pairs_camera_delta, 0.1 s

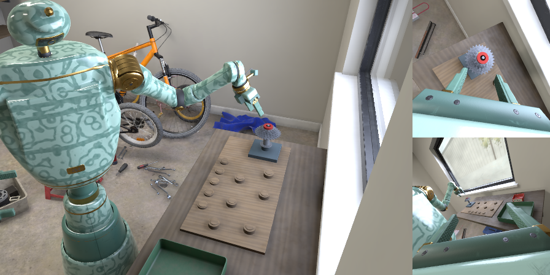R -483 136 817, 93 -14 34, 34 67 -66, 110. L 206 -114 1388, 49 67 56, 45 36 -82, 62. Base. Camera 919, 0 -83 -56

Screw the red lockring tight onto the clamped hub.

R: position x=+0 y=+0 z=+0 | L: position x=-7 y=-1 z=-3 rotation rx=+0.6 ry=-0.9 rz=-3.1 | base forward=+0 left=+0 turn_left=+0.0
